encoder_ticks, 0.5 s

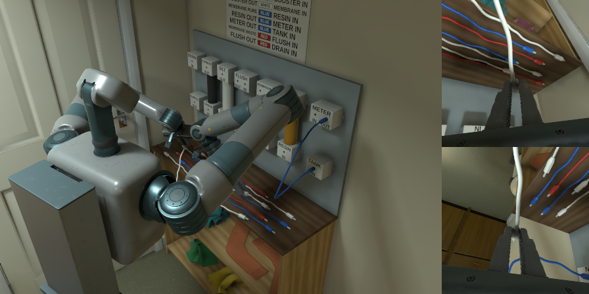R joints 111 11 -118 118 -76 99 7, 463 -160 195, 2 -64 -77, 100 3 0, 14. L joints 101 42 -114 123 -131 85 -68, 650 260 164, 58 26 -77, -40 91 0, 15. Torso joints 708. Base. Camera -459 -746 1042, 69 50 -52, 58 -81 -2
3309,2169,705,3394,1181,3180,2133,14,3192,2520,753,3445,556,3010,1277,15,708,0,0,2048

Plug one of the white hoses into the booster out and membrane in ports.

3407,2194,732,3453,1087,3170,1878,0,3263,2518,787,3493,613,2955,1153,0,708,0,0,2048
